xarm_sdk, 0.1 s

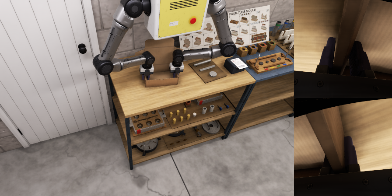R 32 -78 30, 0 1 -100, -21 -98 0, 9. L 76 141 35, 2 9 -100, -20 -98 -9, 27. Base. Camera -1050 548 1153, 62 -23 -75, -34 -94 1
right.set_servo_cartesian([31.6, -77.9, 30.0, -179.7, 0.1, -11.9])
right.set_gripper_position(82)
left.set_servo_cartesian([76.1, 141.4, 35.5, -174.8, 0.0, -11.7])
left.set_gripper_position(246)
base.move(0.0, 0.0, 0.0)

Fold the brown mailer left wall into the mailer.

right.set_servo_cartesian([31.3, -78.3, 29.9, -179.6, 0.0, -12.0])
right.set_gripper_position(0)
left.set_servo_cartesian([76.6, 144.3, 32.5, -173.7, 0.2, -11.7])
left.set_gripper_position(4)
base.move(0.0, -0.2, 0.0)
